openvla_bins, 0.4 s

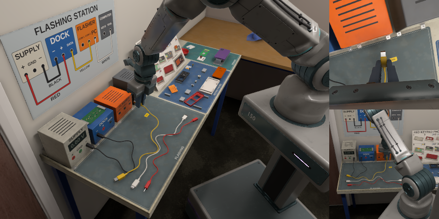R -97 -26 941, -16 70 70, 62 -47 62, 12. Base. Camera 666, 5 -76 -64

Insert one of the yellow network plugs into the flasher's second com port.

110 145 136 129 100 106 1 128 128 128
